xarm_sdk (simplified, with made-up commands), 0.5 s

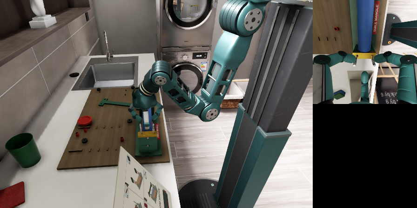R 396 19 179, -2 0 -100, -86 51 2, 48, tips 0 -33 137, 28 16 136, -28 16 137. Base. Camera 408 619 672, -7 -83 -56, -99 10 -2
arm.set_servo_cartesian([396.1, 19.0, 179.1, 178.9, -0.9, -120.8])
arm.set_gripper_position(279)
arm.move_thumb(0.0, -32.5, 136.7)
arm.move_index(28.3, 16.4, 136.5)
arm.move_middle(-28.0, 16.2, 136.7)
base.move(0.0, 0.0, 0.0)

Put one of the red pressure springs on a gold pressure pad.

arm.set_servo_cartesian([432.4, 11.6, 202.3, 182.7, -0.7, -120.2])
arm.set_gripper_position(226)
arm.move_thumb(0.0, -27.9, 135.2)
arm.move_index(22.5, 12.8, 134.5)
arm.move_middle(-22.7, 12.9, 134.7)
